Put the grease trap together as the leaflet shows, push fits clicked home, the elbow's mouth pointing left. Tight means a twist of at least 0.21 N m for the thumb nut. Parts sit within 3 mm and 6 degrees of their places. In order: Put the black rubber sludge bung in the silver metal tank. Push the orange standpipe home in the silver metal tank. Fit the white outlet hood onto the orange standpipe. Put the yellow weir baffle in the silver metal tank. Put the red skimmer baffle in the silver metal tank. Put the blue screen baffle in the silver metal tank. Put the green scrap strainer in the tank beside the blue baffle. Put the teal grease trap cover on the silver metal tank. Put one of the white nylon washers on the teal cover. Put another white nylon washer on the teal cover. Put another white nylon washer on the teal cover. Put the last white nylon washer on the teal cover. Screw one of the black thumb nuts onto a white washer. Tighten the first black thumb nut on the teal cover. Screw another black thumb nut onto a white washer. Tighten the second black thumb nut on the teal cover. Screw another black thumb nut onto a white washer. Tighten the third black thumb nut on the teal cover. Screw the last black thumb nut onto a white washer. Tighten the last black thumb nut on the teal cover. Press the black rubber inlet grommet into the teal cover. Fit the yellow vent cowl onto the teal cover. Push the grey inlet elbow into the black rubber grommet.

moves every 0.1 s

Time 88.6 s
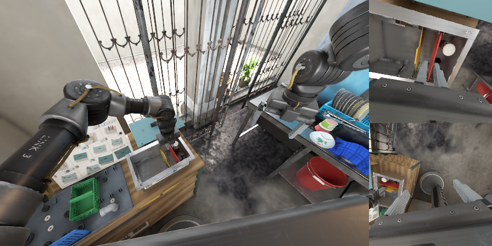C548 R574588320500600500589500455110e629506295 L478658345500600500585500553016e432558319

B500500502
B500500509
B500500519
B499500529
L498500500 B499500538
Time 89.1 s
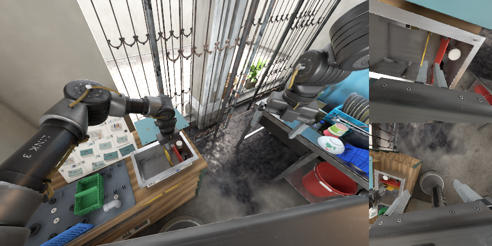C548 R574588320500600500589500455110e630506293 L478658345500600500585500553016e433558320

B499500547
R498500500 B499500555
R498500501 L498500500 B499500562
B499500569
B499500575
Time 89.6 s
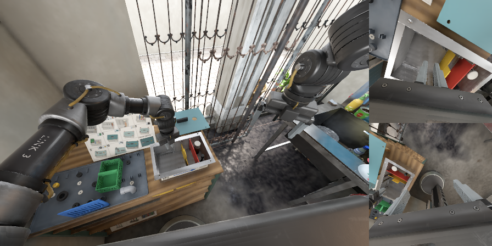C548 R574588321500600500589500455110e631506292 L478658345500600500585500553016e434558321

B499500581
R498499499 B499500583
B498500585
L499500499 B498500586
B498500586
